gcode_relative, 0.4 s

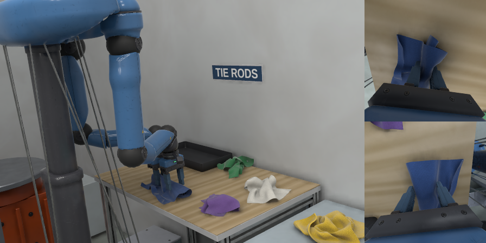R 329 -64 905, 6 0 -100, -100 2 -6, 56. L 349 72 879, 0 1 -100, 100 -2 0, 26. Base. Camera -632 -1452 1544, 58 78 -22, 79 -61 -9

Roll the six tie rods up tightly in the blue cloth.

T1 G91 G1 X11.1 Y-0.4 Z0.7 A0.0 B1.0 C0.0 S40.0
T2 G91 G1 X0.0 Y0.0 Z0.0 A0.0 B0.0 C0.0 S20.7
